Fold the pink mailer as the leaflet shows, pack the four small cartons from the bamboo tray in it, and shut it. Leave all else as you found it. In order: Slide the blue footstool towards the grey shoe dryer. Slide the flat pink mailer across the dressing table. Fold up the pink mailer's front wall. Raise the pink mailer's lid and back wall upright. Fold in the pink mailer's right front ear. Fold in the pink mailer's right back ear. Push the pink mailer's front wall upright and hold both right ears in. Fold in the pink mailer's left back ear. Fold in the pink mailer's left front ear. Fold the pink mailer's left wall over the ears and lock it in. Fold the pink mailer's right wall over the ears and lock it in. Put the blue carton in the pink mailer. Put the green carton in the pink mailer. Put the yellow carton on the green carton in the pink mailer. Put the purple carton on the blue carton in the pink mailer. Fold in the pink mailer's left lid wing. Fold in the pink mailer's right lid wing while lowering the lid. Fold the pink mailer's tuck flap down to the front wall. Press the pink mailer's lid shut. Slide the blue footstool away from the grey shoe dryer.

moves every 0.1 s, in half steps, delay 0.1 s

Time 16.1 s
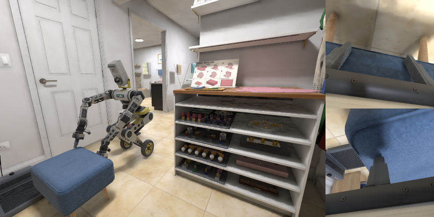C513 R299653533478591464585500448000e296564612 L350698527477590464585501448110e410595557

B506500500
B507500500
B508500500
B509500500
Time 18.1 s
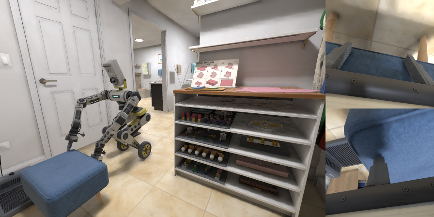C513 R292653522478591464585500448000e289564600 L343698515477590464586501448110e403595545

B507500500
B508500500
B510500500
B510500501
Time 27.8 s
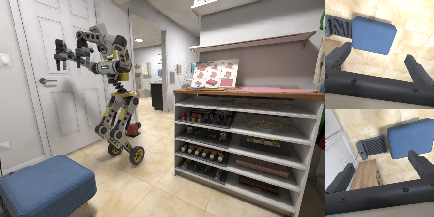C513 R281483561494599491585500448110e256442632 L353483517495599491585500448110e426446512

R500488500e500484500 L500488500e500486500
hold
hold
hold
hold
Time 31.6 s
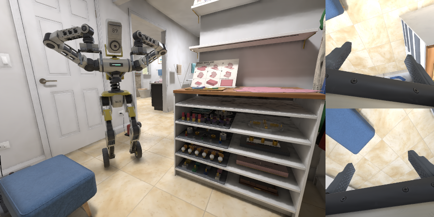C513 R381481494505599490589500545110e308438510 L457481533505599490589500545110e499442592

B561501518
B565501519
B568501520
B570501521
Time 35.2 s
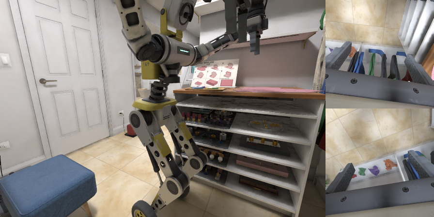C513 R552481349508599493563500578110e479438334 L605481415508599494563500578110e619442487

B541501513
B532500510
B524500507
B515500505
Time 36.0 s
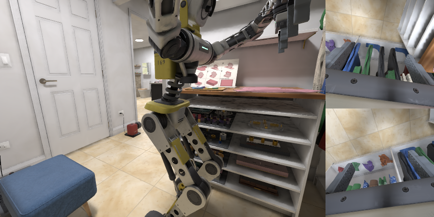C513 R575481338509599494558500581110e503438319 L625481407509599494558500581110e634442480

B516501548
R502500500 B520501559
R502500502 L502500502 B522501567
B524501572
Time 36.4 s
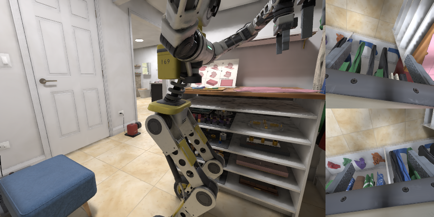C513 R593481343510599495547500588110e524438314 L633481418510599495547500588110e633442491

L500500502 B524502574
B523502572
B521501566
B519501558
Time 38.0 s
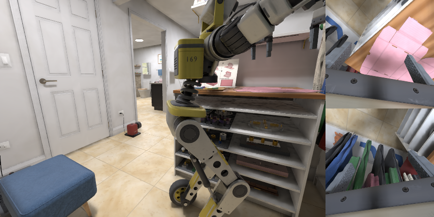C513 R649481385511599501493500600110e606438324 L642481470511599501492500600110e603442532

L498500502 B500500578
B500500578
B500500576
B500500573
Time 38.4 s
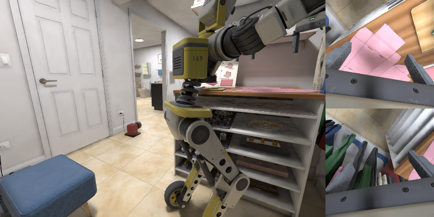C513 R656481410510599503470500595110e628438341 L630481491510599503470500595110e578442542

B500500568
B500500560
L502500498 B500500551
B500500540
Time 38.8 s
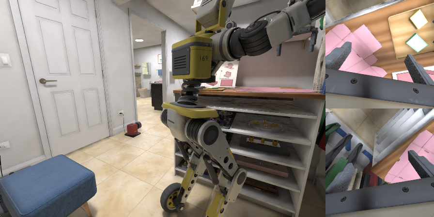C513 R657481435509599505450500586110e647438363 L614481508509599506450500586110e550442546

B500500529
R500500498 B500500517
L502500498
hold
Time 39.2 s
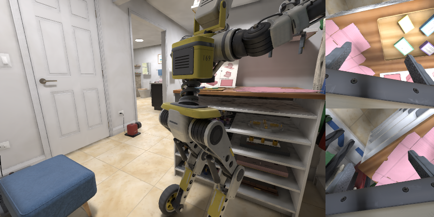C513 R656481443509599506443500582110e650438369 L608481513509599506443500582110e543442546

hold
hold
R510512499509510509460 L500500500500500500460
R522524499520522519460 L500500500500500500460
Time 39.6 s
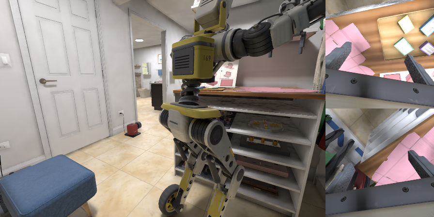C513 R656481443509599507444499583110e651440367 L608481513509599506443500582110e543442546

R535536497531530527460 L502500498500500500460
R539542497536536531465 L500500500
R543550498537540536500
R544556500537540536500 L500500500500500500485
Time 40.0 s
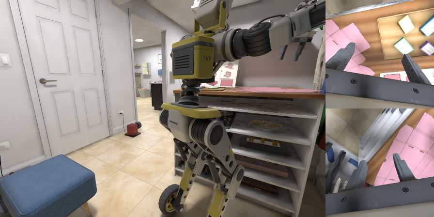C513 R664489442492595529468470590040e651452356 L608481513509599506443500582070e543442546

R546562501539540536500 L500500500
R547564499538540534500
R541558498532534529500
R531546498525526522500
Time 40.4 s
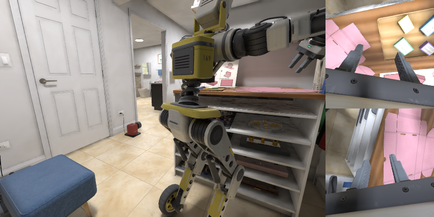C513 R673503442482579558505442581040e648465347 L608481513509599506443500582066e543442546

R516526498514514512500
R506508499
hold
hold
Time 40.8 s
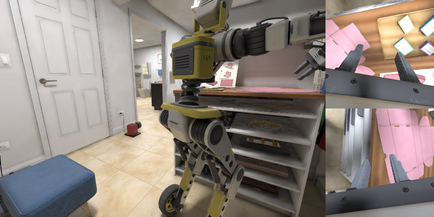C513 R677507442481572567517436575040e648467345 L608481513509599506443500582066e543442546

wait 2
L502500500
L510500501503500496500
L520502505503502492500
L531504508504504486500
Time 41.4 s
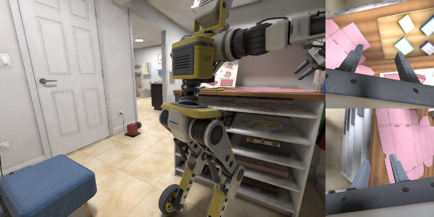C513 R677507442481572566517436575040e648467345 L609481513510599507443500582066e544442546

L541502510506506483500
L551500511509506479500
L561498513512508473500e507498497
Re500492500 L570494516514510470500e507496497
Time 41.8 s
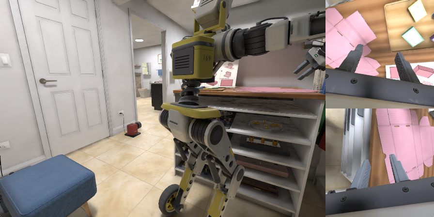C513 R677507442481572566517436575040e648467345 L617482515522597511447503584066e545443546

L576490517517514466500e510500497
L585484516519518462500e512504498
L589478515524522461500e515506496
L592470509526526459500e517506496
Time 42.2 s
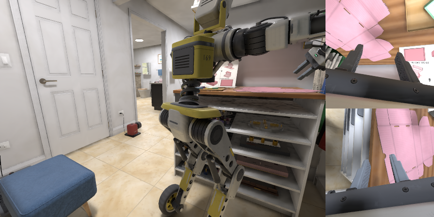C513 R677507442481572566517436575040e648466345 L634480518546587518456504590066e548443545

L594462503531530456500e517506496
L593454497535532454500e517506496
L589448484539538455500e519506495
L583442471545542456500e519506495
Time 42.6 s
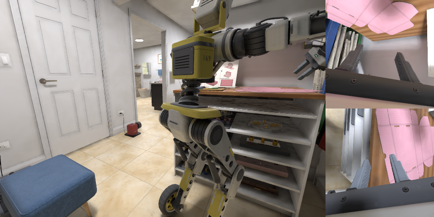C513 R677507442481572566517436575040e648466345 L654472519574564522476494597066e552444544

L573440456549546454500e521508495
L563442440553550455500e521510495
L551446426555552457500e521512495
L538452415558554460500e521510493
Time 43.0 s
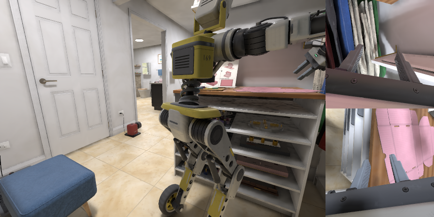C513 R677507442481572566517436575040e648466345 L670460510595530510502464593066e556445543

L524462404562556462500e519510495
L508474398564556463500e519510495
L494486398564556465500e517512494
L484502401565556469500e517512494
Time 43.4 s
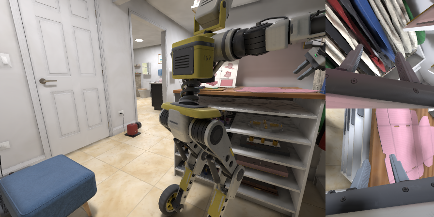C513 R677507442481572566517436575040e648466345 L675451490597504477518424563066e561447541

L476518410566552473500
L471534421568550475500
L467550435570548478500e513510496
L468564453569544482500e513510496
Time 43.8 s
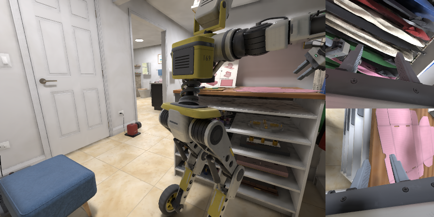C513 R677507442481572566517436575040e648466345 L670456469579508440513401504066e565449540

L470574469568540488500e513508494
L474580486570536490500e513506494
L477584503570532492500e513506494
L481584520567528495500e511508495
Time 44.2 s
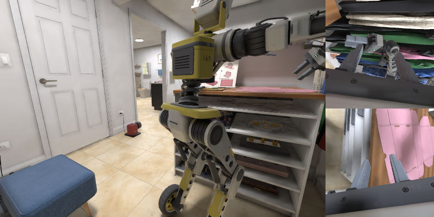C513 R677507442481572566517436575040e648466345 L664470464564532430499409458066e567450539

L485582534565524499500e511506493
L492574545563520499500e509502493
L494566554559516500500e509500493
L496558558554512502500e509504495
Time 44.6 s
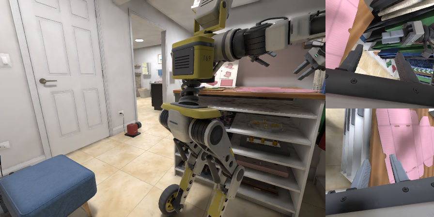C513 R677507442481572566517436575040e648466345 L661487470553562442485439422066e569452538

L498550560550508503500e509504495
L500540559546506504500e509506495
L500530557542504504500e507502495
L501522553536502503500e505502497
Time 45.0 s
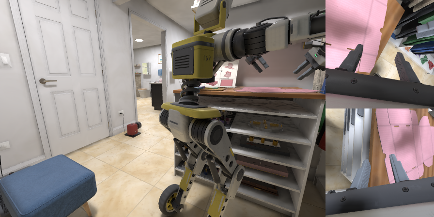C513 R677507442481572566517436575040e648466345 L660499484548582468479475405066e571453536

L501516547530502502500e505500497
L501512538524502501500e505500497
L500508530518500503500e502500498
L499504520514500502500e502500498
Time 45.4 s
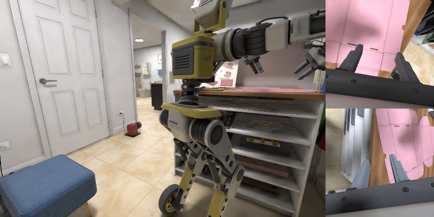C513 R677507442481572566517436575040e648466345 L661502493546587484478494403066e571453536

L501502510
hold
hold
hold
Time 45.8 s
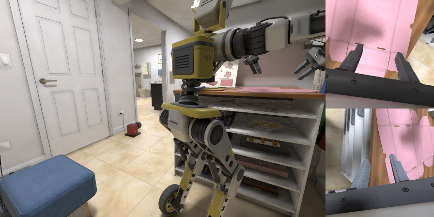C513 R677507442481572566517436575040e648466345 L661503496546588489478500402066e572453536

R500506500 L536522505
R498514500 L571544510502500500500
R498524498 L585558512
R499526496 L581556512
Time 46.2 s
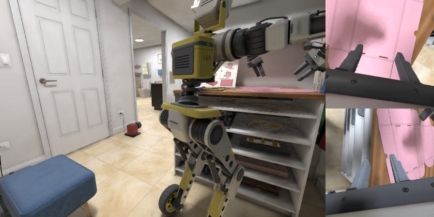C513 R676510442481572566517436575040e647467345 L672510498545589490478500402066e580459529

R499524496 L569558510500498498500
R498526498 L553562508
R498524498 L530566504
R498522500 L512564502
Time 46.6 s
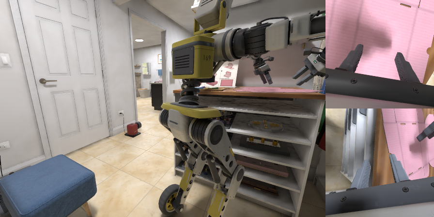C513 R676515441481572566517436575040e647468345 L683521499545589490479500402066e588467522

R498522502 L504550501
R500522502 L500532498
R500520502 L491516493
R500518502 L482510485
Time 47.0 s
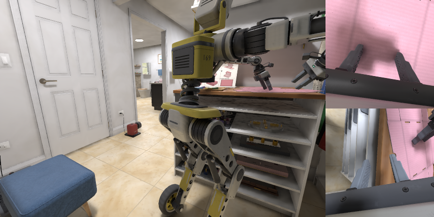C513 R676520442481572566517436575040e648469345 L684530499546588490479500402066e589473520

R502518502 L469510475
R502516502 L462510468
R502516502 L460510468
R501516504 L460510468
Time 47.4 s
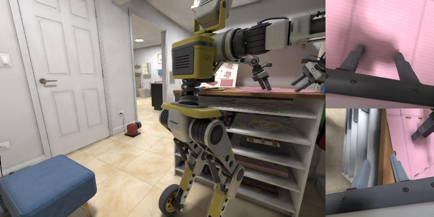C513 R676524442481572566517436575040e648470346 L677530493548587490479500402066e585470525

R501516504 L460510468
R501514504 L460510466
R502514502 L460510466
R500516502 L460510466
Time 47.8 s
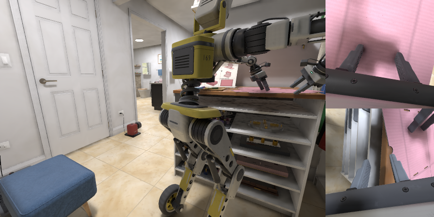C513 R676526443481572566517436575040e649471347 L671530488547588490479500402065e583468528

R499516504 L458510468e493484505
R501514504e503498507 L460510468e495486503
R502512502 L466510471e498488500
R502508502 L473510478
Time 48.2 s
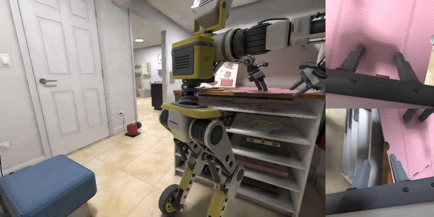C513 R676530444481572566517436575040e650471348 L663530482548587490479500402066e582465529

R500508500 L482510487
hold
L494510497
hold
hold
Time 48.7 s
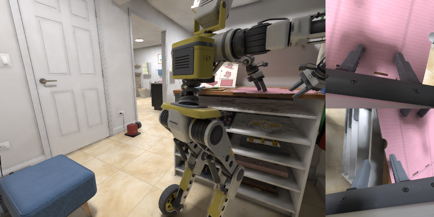C513 R676531444481572566517436575040e650471348 L661530480547588490479500402066e581463529

R502500500 L496510497502502502500
L493508495502504502500
R502498500 L482508485
R502498500500502500500 L467510475
L460510468
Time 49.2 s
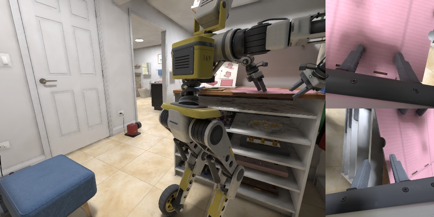C513 R677531444481572566517436575040e650471348 L659530478547588490478500402065e581463529

L462510470
L475510480
hold
hold
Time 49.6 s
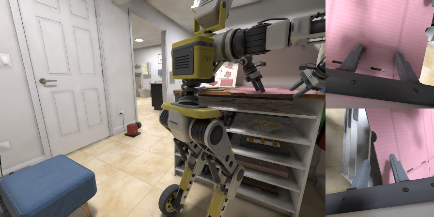C513 R677530444482572567517436575040e650471348 L654530473547588490478500402066e580461530

hold
R505500507 L496508497501500504476
R510500516
R511502520
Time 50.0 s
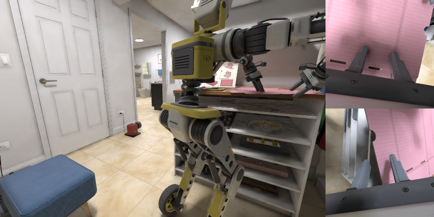C513 R678530445482572567517436575040e651471350 L653530473546588490478500402042e581461529

R509502520500498500500 L499508504
R506500513
hold
L499508504500500500500
